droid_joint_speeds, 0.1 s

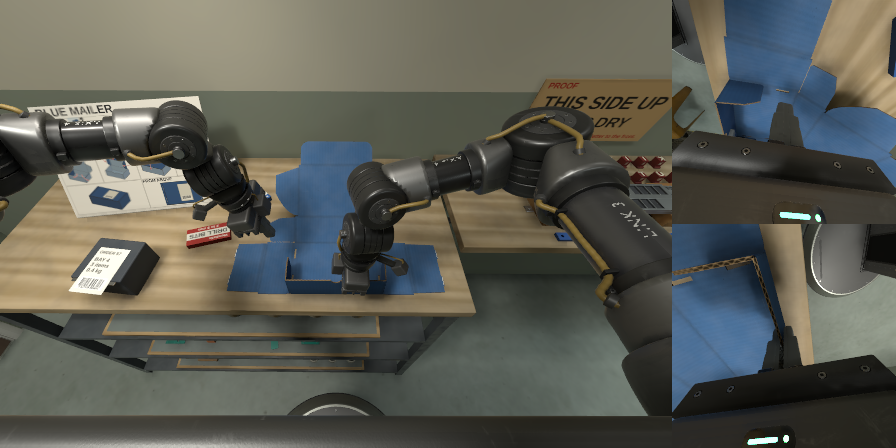R joints 85 8 -106 110 -69 -13 100, 408 -23 51, 1 14 -99, -100 1 -1, 3. L joints 90 34 -100 108 -63 -3 73, 513 158 115, 8 -28 -96, 100 2 8, 0. Torso joints 810. Base. Head 0 52. Camera 125 1 639, 62 0 -79, 0 -100 0

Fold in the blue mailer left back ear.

[0.02, 0.00, 0.01, 0.00, -0.01, 0.03, 0.00, 1.00, -0.14, 0.12, 0.01, -0.77, 0.23, 0.28, -0.79, 1.00, -0.014, 0.000, 0.000, 0.00, 0.00, 0.00]
